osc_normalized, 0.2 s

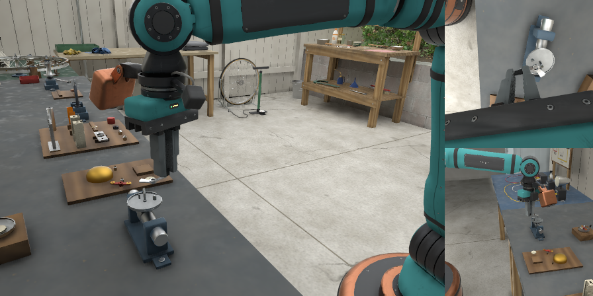R 555 513 122, 0 0 -100, 14 99 0, 14. Camera 230 903 356, 46 -81 -37, -87 -50 2

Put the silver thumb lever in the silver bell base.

[-0.003, 0.000, -0.029, 0.000, 0.000, 0.000, 0.84]
